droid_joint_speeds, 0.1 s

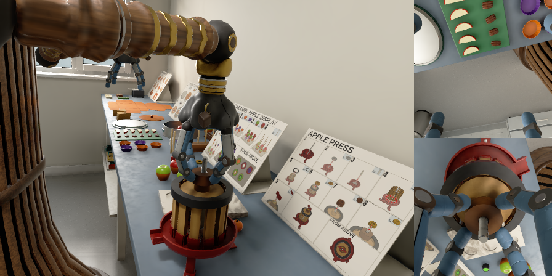R joints 75 83 -94 125 82 -91 -73, 536 -367 222, 0 0 -100, -54 84 0, 56, tips 0 -36 179, 37 0 179, 0 39 178, -38 0 178. L joints -49 -67 103 139 83 -115 138, 217 600 287, 0 0 -100, 71 -71 0, 195, tips 0 110 179, 110 0 179, 0 -110 179, -110 0 179. Torso joints 447. Base. Camera 451 -978 479, 13 95 -28, 99 -11 9

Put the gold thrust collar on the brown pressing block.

[-0.01, 0.19, 0.37, 0.05, 0.37, -0.20, 0.03, 0.66, 0.000, -0.012, 0.000, 0.000, 0.000, 0.000, 0.000, 0.000, 0.000, 0.000, 0.000, 0.000, 0.00, 0.00, 0.00, 0.00, 0.00, 0.00, 0.00, 0.00, 0.000, 0.000, 0.000, 0.000, 0.000, 0.000, 0.000, 0.000, 0.000, 0.000, 0.000, 0.000, 0.000, 0.000, 0.000, 0.00]
